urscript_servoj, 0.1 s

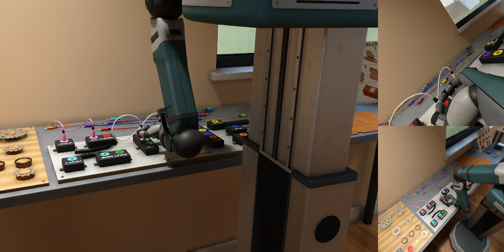R joints 82 110 96 -106 85, 153 -403 60, 70 -68 -21, -70 -71 -4, 0, tips 18 38 105, 19 55 108, 6 45 63. Torso joints 897. Base. Camera 401 660 426, -34 -89 -31, -94 35 2
servoj([1.4283, 1.9248, 1.6796, -1.8434, 1.4770])
rq_move(255)
set_thumb([0.018, 0.038, 0.105])
set_index([0.019, 0.055, 0.108])
set_middle([0.006, 0.045, 0.063])
set_torso([0.897])
set_base([0.000, 0.000, 0.0000])

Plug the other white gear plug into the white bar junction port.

servoj([1.4313, 1.9320, 1.6803, -1.8486, 1.4763])
set_thumb([0.020, 0.055, 0.095])
set_index([0.023, 0.037, 0.095])
set_middle([0.006, 0.044, 0.063])
set_base([0.000, 0.000, -0.0004])
